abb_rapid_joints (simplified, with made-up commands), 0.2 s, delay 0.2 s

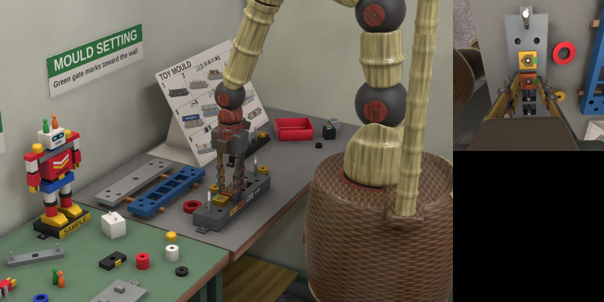R joints 17 6 45 110 0 19 -85, 418 -117 65, 0 0 -100, 93 -36 0, 35. Torso joints 343. Base. Camera 149 1698 1017, 14 -90 -42, -99 -15 0
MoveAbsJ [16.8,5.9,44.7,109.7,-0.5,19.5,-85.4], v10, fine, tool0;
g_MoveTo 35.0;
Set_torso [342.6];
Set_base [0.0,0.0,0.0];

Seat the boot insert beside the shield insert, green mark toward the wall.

MoveAbsJ [16.8,6.1,44.8,109.5,-0.5,19.4,-85.4], v10, fine, tool0;
g_MoveTo 50.2;
Set_base [0.1,-0.2,0.0];
